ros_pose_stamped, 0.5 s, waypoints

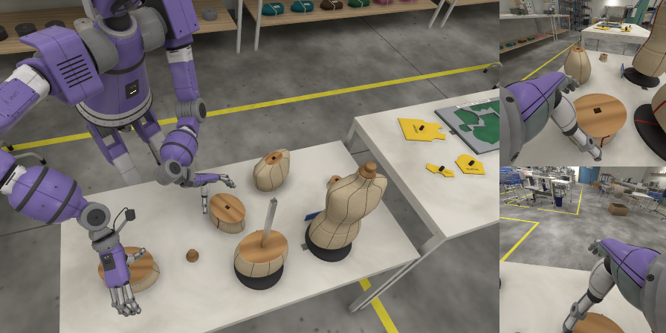R 534 -368 904, 29 30 -91, 73 -68 0, 96, tips 15 -33 110, 21 126 110, 4 127 112, -13 127 108. L 464 2 817, 57 3 -82, 5 -100 0, 96, tips 15 26 115, 21 -118 117, 4 -118 118, -13 -119 115. Base. Camera 904 -449 1788, -37 51 -78, 75 66 7
right_pose: {position: {x: 0.5338, y: -0.3680, z: 0.9035}, orientation: {x: -0.896, y: -0.388, z: -0.199, w: 0.084}}
right_gripper: {position: 0.0960}
right_thumb: {thumb_x: 0.0152, thumb_y: -0.0334, thumb_z: 0.1096}
right_index: {index_x: 0.0207, index_y: 0.1262, index_z: 0.1100}
right_middle: {middle_x: 0.0039, middle_y: 0.1265, middle_z: 0.1116}
right_ring: {ring_x: -0.0126, ring_y: 0.1272, ring_z: 0.1077}
left_pose: {position: {x: 0.4641, y: 0.0018, z: 0.8168}, orientation: {x: -0.953, y: -0.024, z: -0.301, w: 0.009}}
left_gripper: {position: 0.0960}
left_thumb: {thumb_x: 0.0152, thumb_y: 0.0262, thumb_z: 0.1147}
left_index: {index_x: 0.0209, index_y: -0.1180, index_z: 0.1168}
left_middle: {middle_x: 0.0039, middle_y: -0.1179, middle_z: 0.1182}
left_ring: {ring_x: -0.0125, ring_y: -0.1191, ring_z: 0.1146}
base: {forward: 0.0000, left: 0.0000, turn_left: 0.000}

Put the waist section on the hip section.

right_pose: {position: {x: 0.5337, y: -0.3679, z: 0.9033}, orientation: {x: -0.896, y: -0.389, z: -0.198, w: 0.085}}
right_thumb: {thumb_x: 0.0153, thumb_y: -0.0339, thumb_z: 0.1091}
right_index: {index_x: 0.0206, index_y: 0.1267, index_z: 0.1095}
right_middle: {middle_x: 0.0040, middle_y: 0.1269, middle_z: 0.1118}
right_ring: {ring_x: -0.0126, ring_y: 0.1274, ring_z: 0.1076}
left_pose: {position: {x: 0.4816, y: 0.0024, z: 0.7913}, orientation: {x: -0.954, y: -0.023, z: -0.300, w: 0.008}}
left_thumb: {thumb_x: 0.0152, thumb_y: 0.0240, thumb_z: 0.1160}
left_index: {index_x: 0.0209, index_y: -0.1169, index_z: 0.1174}
left_middle: {middle_x: 0.0039, middle_y: -0.1180, middle_z: 0.1189}
left_ring: {ring_x: -0.0126, ring_y: -0.1181, ring_z: 0.1151}
base: {forward: 0.0001, left: 0.0001, turn_left: 0.000}
